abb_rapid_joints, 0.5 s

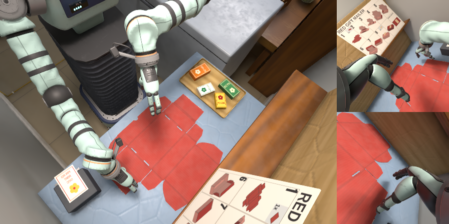R joints 48 15 9 66 41 -93 21, 641 -271 107, -10 -2 -99, 99 11 -10, 81, tips 13 -10 103, 18 89 104, 3 90 105. L joints 93 30 -62 96 80 -94 98, 526 -74 338, 10 -12 -99, -95 29 -13, 81, tips 13 10 103, 18 -89 104, 3 -90 105. Torso joints 266. Base. Camera 727 -235 903, -22 30 -93, 65 75 9
T_ROB_R: MoveAbsJ [48.3,15.0,8.9,65.7,40.5,-92.6,21.4], vmax, fine, tool0;
T_ROB_R: g_MoveTo 80.6;
T_ROB_R: Set_thumb [12.7,-10.3,103.3];
T_ROB_R: Set_index [17.8,89.0,104.3];
T_ROB_R: Set_middle [3.4,89.5,105.3];
T_ROB_L: MoveAbsJ [92.9,30.2,-62.5,96.2,80.4,-93.6,97.9], vmax, fine, tool0;
T_ROB_L: g_MoveTo 80.6;
T_ROB_L: Set_thumb [12.7,10.3,103.3];
T_ROB_L: Set_index [17.8,-89.1,104.2];
T_ROB_L: Set_middle [3.4,-89.6,105.2];
Set_torso [265.7];
Set_base [0.0,0.0,0.0];

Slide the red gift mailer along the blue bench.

T_ROB_R: MoveAbsJ [48.3,14.9,8.9,66.0,40.6,-92.8,21.5], vmax, fine, tool0;
T_ROB_R: Set_thumb [12.6,-10.2,103.3];
T_ROB_R: Set_middle [3.4,89.4,105.3];
T_ROB_L: MoveAbsJ [60.2,19.2,-31.4,85.2,53.6,-100.0,75.1], vmax, fine, tool0;
Set_base [-0.1,0.0,0.0];
